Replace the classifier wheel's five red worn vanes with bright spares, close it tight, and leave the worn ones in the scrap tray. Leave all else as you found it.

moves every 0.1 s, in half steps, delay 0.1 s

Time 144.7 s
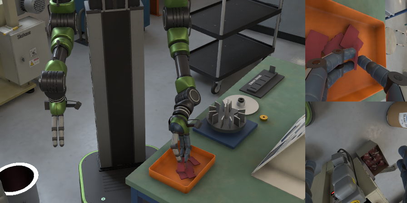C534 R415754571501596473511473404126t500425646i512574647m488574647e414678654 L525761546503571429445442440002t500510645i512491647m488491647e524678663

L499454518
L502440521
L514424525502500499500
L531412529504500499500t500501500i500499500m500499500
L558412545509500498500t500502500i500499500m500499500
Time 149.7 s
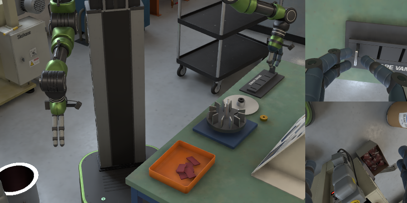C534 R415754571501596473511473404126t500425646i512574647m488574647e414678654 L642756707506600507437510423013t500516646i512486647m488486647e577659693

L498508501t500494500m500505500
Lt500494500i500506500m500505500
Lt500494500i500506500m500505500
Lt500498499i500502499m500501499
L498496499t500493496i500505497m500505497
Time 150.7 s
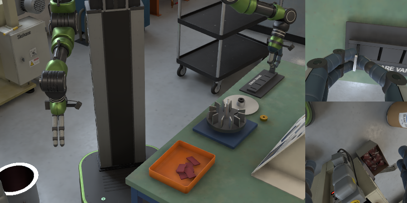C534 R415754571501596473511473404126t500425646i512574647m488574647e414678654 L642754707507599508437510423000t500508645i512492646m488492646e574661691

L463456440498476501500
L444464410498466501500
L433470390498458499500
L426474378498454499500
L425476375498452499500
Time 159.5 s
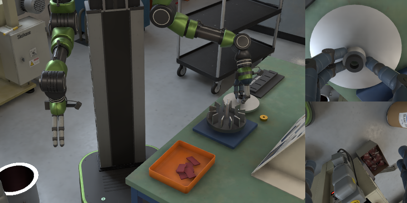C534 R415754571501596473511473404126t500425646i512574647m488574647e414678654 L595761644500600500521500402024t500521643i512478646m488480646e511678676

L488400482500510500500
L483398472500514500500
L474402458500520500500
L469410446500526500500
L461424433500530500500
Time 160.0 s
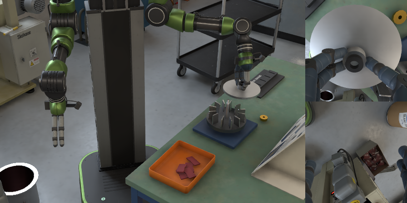C534 R415754571501596473511473404126t500425646i512574647m488574647e414678654 L592741639500600500513500401024t500521643i512478646m488480646e506677678

L457436424499534502500
L453446416499538502500
L452452412499540502500
L450458411498542499500
L450466411498542501500
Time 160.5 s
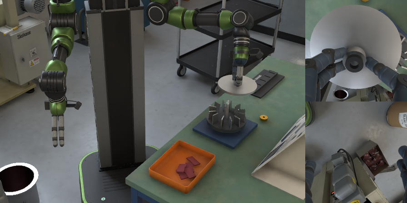C534 R415754571501596473511473404126t500425646i512574647m488574647e414678654 L583727622500600501488501401024t500521643i512478646m488480646e510677681

L451480414498540501500
L456496419499536502500
L467514441499526502500
L481524466498516501500
L491520487498508499500
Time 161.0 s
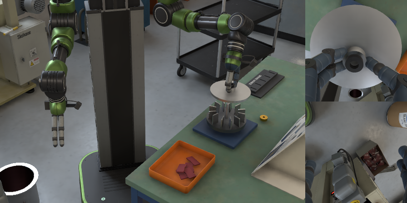C534 R415754571501596473511473404126t500425646i512574647m488574647e414678654 L573724604500600501461501408024t500521643i512478646m488480646e517678679

hold
hold
hold
hold
L500498500t500472487i500527489
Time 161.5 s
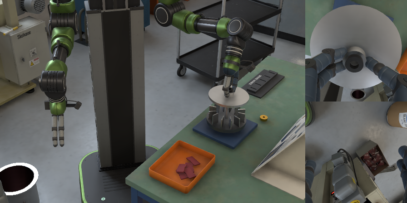C534 R415754571501596473511473404126t500425646i512574647m488574647e414678654 L572727603500600500457500410024t500521643i512478646m488480646e518678678

L500502500
L498506499501500498500
L498508501502500494500
L496510501504500495500
L498510501
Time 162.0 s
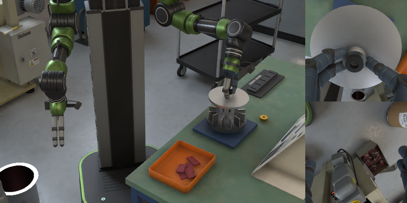C534 R415754571501596473511473404126t500425646i512574647m488574647e414678654 L572729602502600501457502410024t500521643i512479646m488480646e518678679

L498512501
L499512502
L499512502
L499510502
L499510502
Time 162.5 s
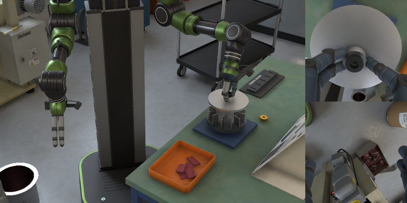C534 R415754571501596473511473404126t500425646i512574647m488574647e414678654 L572732602503600502458503410024t500521643i512479646m488480646e517678679

L498510501
L498512501
L498510501
L499510502
L499510502
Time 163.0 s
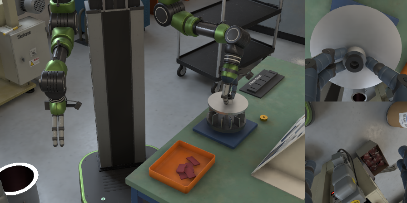C534 R415754571501596473511473404126t500425646i512574647m488574647e414678654 L572735602503600502457503410024t500521643i512479646m488480646e517678679

L499512502
L499512502
L499510502
L499510502
L499510502
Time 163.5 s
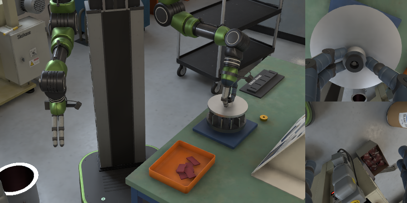C534 R415754571501596473511473404126t500425646i512574647m488574647e414678654 L572738602503600502457503410024t500521643i512479646m488480646e517678679

L498512501
L498512501
L498512501
L499510502
L499510502
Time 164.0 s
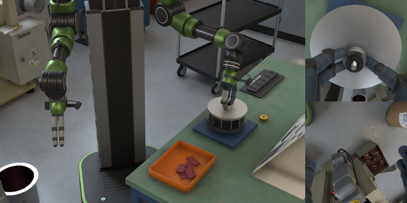C534 R415754571501596473511473404126t500425646i512574647m488574647e414678654 L572741602503600502458503410024t500521643i512479646m488480646e518678679

L499510502
L499510502
L499506502
hold
Lt500473488i500527488
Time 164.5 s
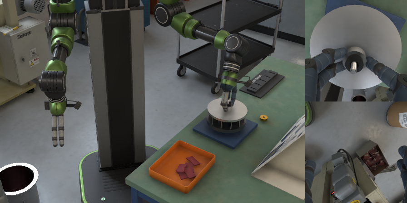C534 R415754571501596473511473404126t500425646i512574647m488574647e414678654 L572743602503600502457503410024t500521643i512479646m488480646e518678678

L499506502
L499498502
hold
hold
hold
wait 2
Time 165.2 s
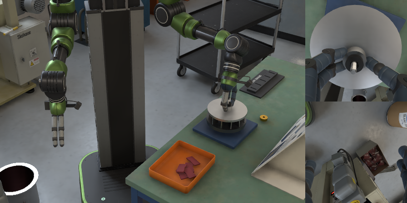C534 R415754571501596473511473404126t500425646i512574647m488574647e414678654 L572743602503600502457503410024t500521644i512479646m488480646e518678678

L498500501500512500500
L498500501500524500500
L498502501500532500500
L499504502500530500500
L499504502500514500500
L499502502500498500500
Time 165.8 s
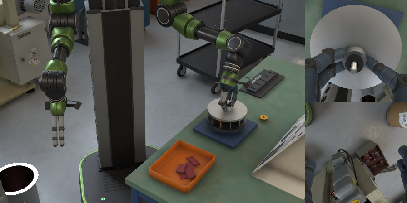C534 R415754571501596473511473404126t500425646i512574647m488574647e414678654 L572743602503600501444503417024t500521644i512479646m488480645e519678677

L499502502500486500500
L499504502500482500500t500479492i500521492m500519493
L499502502500486500500t500493498i500508498m500507498
L499500502t500501500i500499500m500499500
L499498502t500502500i500498500m500498500
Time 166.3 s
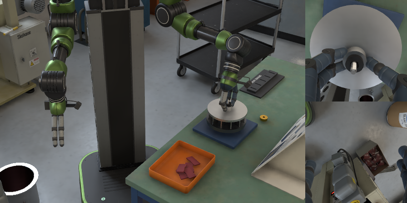C534 R415754571501596473511473404126t500425646i512574647m488574647e414678654 L572743602503600502450503413026t500522644i512478646m488480646e519678678

Lt500503500i500497500m500497500
Lt500503500i500496500m500496500
L499494502t500507501i500494500m500493500
L498480501t500505501
L499462504t500504501
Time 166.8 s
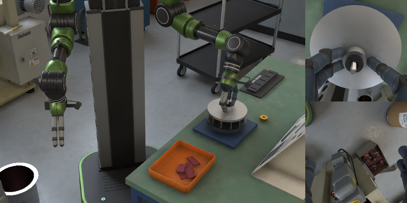C534 R415754571501596473511473404126t500425646i512574647m488574647e414678654 L572743602503600502450503413035t500526644i512473646m488475646e519678678

L501434504500498500500t500502501m500498501
L507416506500496500500
L524422511498488499500
L543448518498480501500
L569492528498468501500
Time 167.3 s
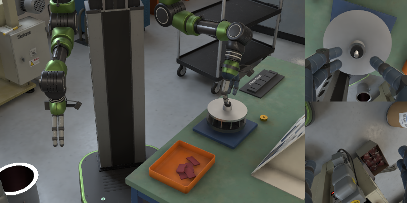C534 R415754571501596473511473404126t500425646i512574647m488574647e414678654 L573730603503600501453503412043t500531645i512470646m488470647e518678678

L590530535499460502500
L603564539499454502500
L609580541498452501500
L607590542498450501500
L606590544498452499500
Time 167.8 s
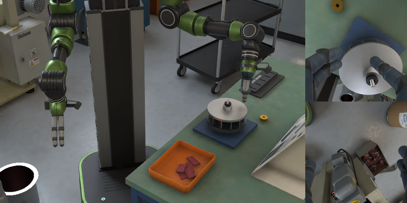C534 R415754571501596473511473404126t500425646i512574647m488574647e414678654 L594738610500600500483500401044t500531646i512470646m488470647e525678673

L597588539500454500500
L586584534501460498500
L561570525501472498500
L537552516501482498500
L516530509
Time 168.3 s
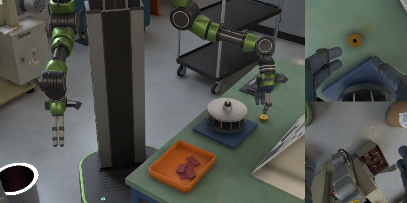C534 R415754571501596473511473404126t500425646i512574647m488574647e414678654 L612755617499600500511500401044t500531646i512470646m488470647e534678669

hold
hold
hold
L498510501t500499500m500501500
L498522499499502498500t500498500i500502501m500502500
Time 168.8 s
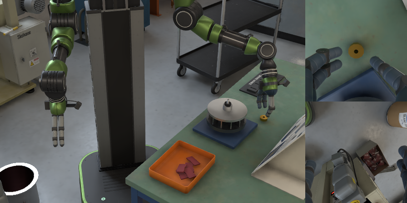C534 R415754571501596473511473404126t500425646i512574647m488574647e414678654 L614759618500600500515500401044t500531646i512470646m488470647e536677668

L498536499t500494499i500504500m500505499
L498542499t500499500i500502500m500502500
L500538500
L500530500t500497500i500504500m500503500
L499518502t500495500m500505500
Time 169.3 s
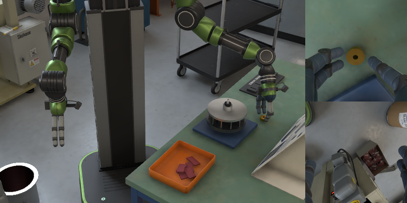C534 R415754571501596473511473404126t500425646i512574647m488574647e414678654 L614766618501600500514500401038t500528645i512473646m488473647e538677667

Li500504500m500505500
Lt500495500i500505500m500505500
Li500505500m500504500
Lt500497499i500503499m500503499
L498496501t500487495i500509497m500510497
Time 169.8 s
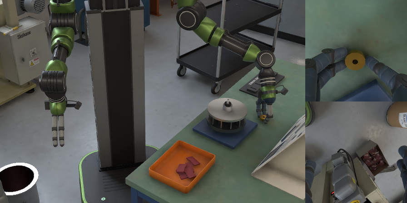C534 R415754571501596473511473404126t500425646i512574647m488574647e414678654 L614768618501600500514500401026t500522645i512478646m488479647e539677667

L498484501t500478491i500515495m500517494
L498468499t500480491i500514495m500517494
L490450497t500482493i500514495m500518494
L477436494500502500500t500484494m500517494
L452420485t500485494i500513496
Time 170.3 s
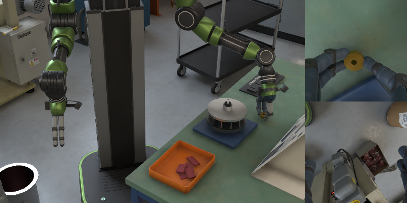C534 R415754571501596473511473404126t500425646i512574647m488574647e414678654 L614764617501600500514500401021t500518644i512481646m488479646e537677668

L429410478500504500500i500512496m500516494
L412406472t500486495m500516495
L403406469500504500500i500511496
L399406466
L399406466499504502500t500487495m500515495
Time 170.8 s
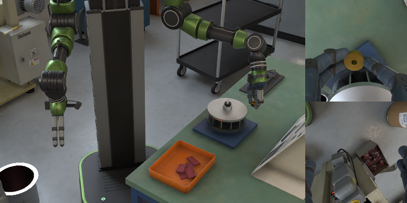C534 R415754571501596473511473404126t500425646i512574647m488574647e414678654 L599746612501600500512500401021t500519644i512481646m488479646e523678674

L401408466499504502500i500510497
L405414467499504502500t500488496m500514495
L415430470499504502500
L428450476
L452484485i500509497
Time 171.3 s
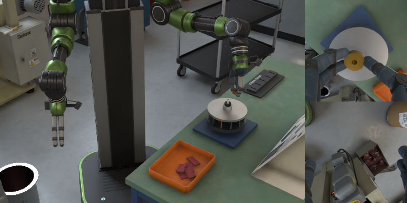C534 R415754571501596473511473404126t500425646i512574647m488574647e414678654 L579727605501600500509500400022t500519644i512481646m488480646e514678682

L473514493t500488496m500513496
L488534497
L496538501t500489496
L499526502
hold
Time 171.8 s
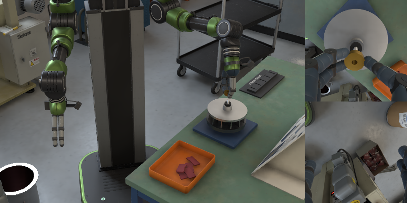C534 R415754571501596473511473404126t500425646i512574647m488574647e414678654 L572729602500600500509500400022t500519644i512481646m488480646e513677684

L499502502
hold
hold
L499502502
L502506501
L504510501
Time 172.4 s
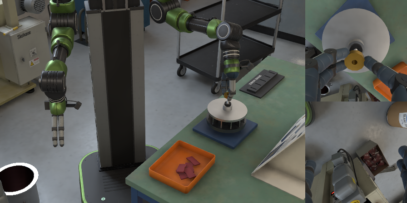C534 R415754571501596473511473404126t500425646i512574647m488574647e414678654 L572731602500600500509500400022t500519644i512481646m488480646e513677684

L504510499
L502512501
L499512502
L499512502
L499512502
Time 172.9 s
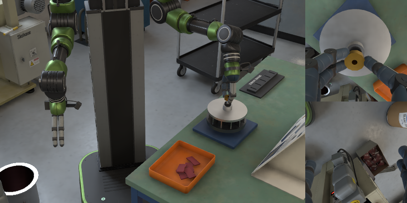C534 R415754571501596473511473404126t500425646i512574647m488574647e414678654 L573733602500600500509500400022t500519644i512481646m488480646e513678684

L499512502
hold
L499504502
hold
hold
L499502502500536500500
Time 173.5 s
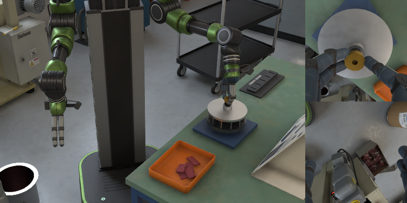C534 R415754571501596473511473404126t500425646i512574647m488574647e414678654 L573735602500600500509500400022t500520644i512482645m488480646e513678684

L498502501501572498500
L498500501501598498500
L497500503500606500500t500486495m500513495
L497500503499608502500
L497500503499608502500
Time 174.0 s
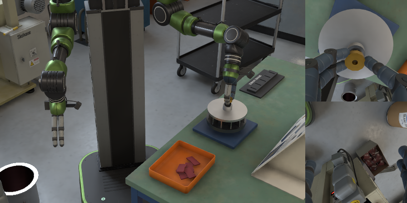C534 R415754571501596473511473404126t500425646i512574647m488574647e414678654 L572735602502600500462501407022t500520644i512482645m488480646e517678679

L499500504500608500500
L499500504502602501500t500489497i500507498m500510497
L499500504501570502500t500496499i500502499m500503499
L499500502501536502500t500501500i500499500m500499500
Lt500502500i500498500m500498500
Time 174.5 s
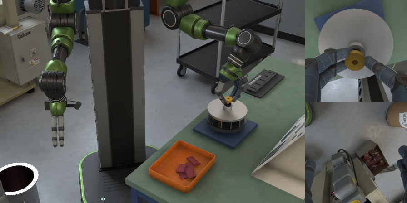C534 R415754571501596473511473404126t500425646i512574647m488574647e414678654 L572735602501600499409501458022t500520645i512481645m488480646e526678670

L499500502502496501500t500503500i500497500m500497500
L499500502500464500500
L499498502500430500500
L499498502500406500500t500501500i500498500m500499500
L499496502500396500500t500501500i500498501m500499500
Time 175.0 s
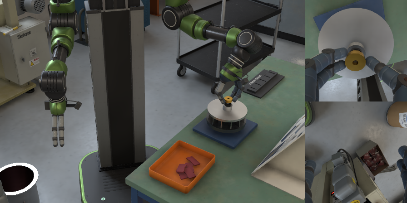C534 R415754571501596473511473404126t500425646i512574647m488574647e414678654 L572735602500600500415500447029t500524645i512478645m488477646e525678672

L499498502498394499500t500502500i500498501m500499500
L499498502498394499500t500502501i500498501
L499498502499394498500
L500496500499400498500t500497500i500503500m500503500
L500496500497430497500t500495500i500504500m500504500
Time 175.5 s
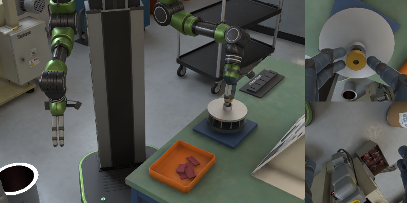C534 R415754571501596473511473404126t500425646i512574647m488574647e414678654 L573735603500600501478501403033t500526645i512476646m488476646e516678680

L500498500496470499500
L499500502498524499500t500492498i500506499m500505499
L499500502500568500500t500484494i500512496m500511497
L498500501500596500500t500483493i500513496m500512496
L498498501500604500500t500485494m500510497
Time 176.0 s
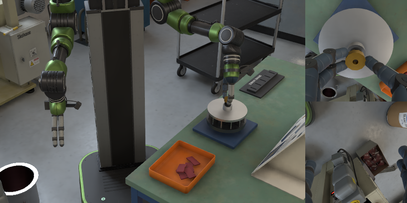C534 R415754571501596473511473404126t500425646i512574647m488574647e414678654 L572735602500600500491500400023t500521645i512480646m488481646e514678682

L499498502500606500500t500488496i500510497m500508498
L499498504500606500500t500489497i500509498
L499498504500606500500t500490497m500507498
L499498504501600502500t500492498i500506499m500505499
L499498502501572502500t500497499i500502499m500502499
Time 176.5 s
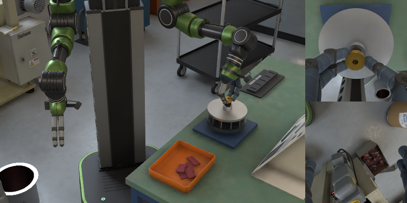C534 R415754571501596473511473404126t500425646i512574647m488574647e414678654 L572735602501600500423501436022t500520645i512481646m488482646e523678674

L499498502501532502500t500500499i500499500m500499500
L499498502500476500500t500502500i500498500m500498500
L499498502500432500500t500503500i500497500m500496500
L499498502500406500500t500502500m500497500
L500498500498396499500
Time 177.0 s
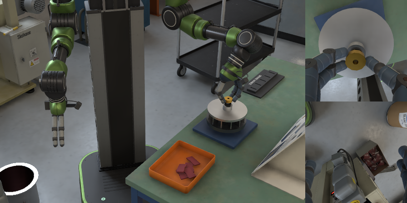C534 R415754571501596473511473404126t500425646i512574647m488574647e414678654 L572735603501600500415501447027t500523645i512479647m488479646e525678672

L500500500498394499500
L500500500498394499500i500499500
L499500502498394499500t500501500i500499500m500499500
L499498502498400499500t500497501i500503500m500503501
L499498502498430499500t500497500m500502500
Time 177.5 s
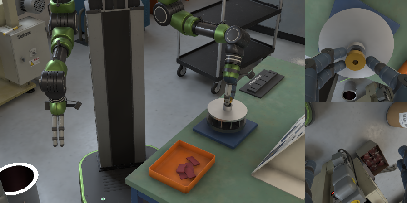C534 R415754571501596473511473404126t500425646i512574647m488574647e414678654 L573735602500600501477501403030t500524645i512477646m488477646e516678680

L499498502499470498500t500486496i500511497m500510497
L499498502499524498500t500476489i500519493m500518493
L499498502501566498500t500482492i500514495m500514495
L498498501500594500500t500487495i500509497m500510497
L497498503500606500500t500487495i500510497m500511497
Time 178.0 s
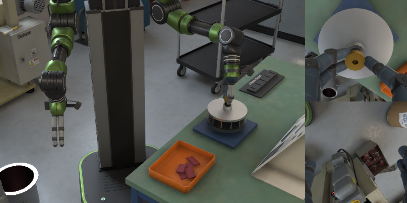C534 R415754571501596473511473404126t500425646i512574647m488574647e414678654 L572735602501600501484501401022t500520644i512482646m488481645e516678681

L499498504499608502500
L499498504499608502500t500486495
L499498502499606502500
L499498502499600502500t500489497i500508498m500508498
L499498502499570502500t500496499i500503499m500503499
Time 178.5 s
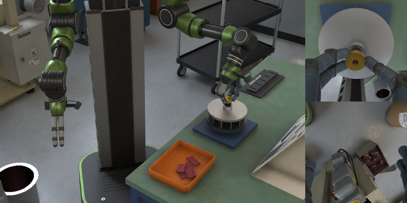C534 R415754571501596473511473404126t500425646i512574647m488574647e414678654 L572735602501600500423501436022t500520644i512482646m488481646e523678673

L499498502502532501500t500501500i500499500m500499500
L499498502502478501500t500502500i500498500m500498500
L499498502500434500500t500502500i500497500m500497500
L499498502500406500500i500498500m500498500
L499498502498396499500
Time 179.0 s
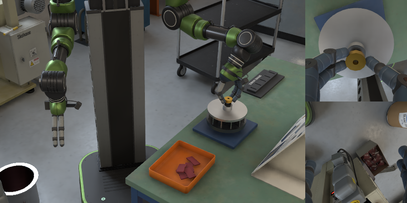C534 R415754571501596473511473404126t500425646i512574647m488574647e414678654 L573735602501600501419501441027t500523645i512479646m488478646e523678673

L498498501498394499500
L499498502498394499500
L500498500498394499500
L500498500498400499500t500498501i500501501m500503501
L500498500496430499500t500497500i500502500m500502500
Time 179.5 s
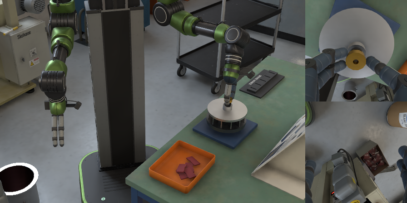C534 R415754571501596473511473404126t500425646i512574647m488574647e414678654 L573735602500600501477501403029t500524645i512479646m488477646e516678680

L499498502499470498500t500487496i500510497m500510497
L499500502499524498500t500477490i500519493m500518493
L498500501501566498500t500483493i500514495m500513496
L498498501500594500500t500489496i500510497m500507498
L497498503500604500500t500491498i500509498m500506499
